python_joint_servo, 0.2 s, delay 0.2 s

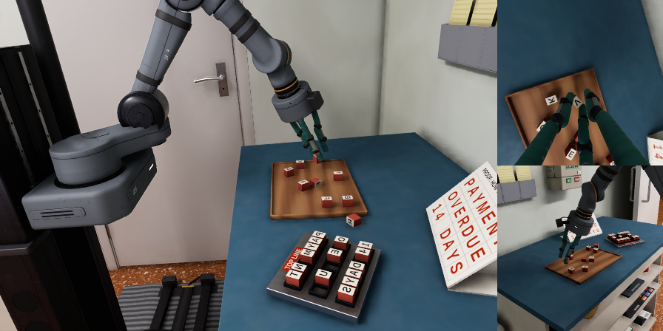R joints -45 39 22 119 22 20 44, 598 193 59, 38 17 -91, 84 35 42, 26. Torso joints 697. Base. Camera 457 -711 424, -6 92 -39, 100 2 -9
arm.servo_j([-0.781, 0.680, 0.389, 2.071, 0.376, 0.349, 0.762])
arm.gripper.move(0.026)
torso.move(0.697)
base.move(0.000, 0.000, 0.000)

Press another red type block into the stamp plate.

arm.servo_j([-0.746, 0.754, 0.350, 1.924, 0.028, 0.659, 1.175])
arm.gripper.move(0.000)
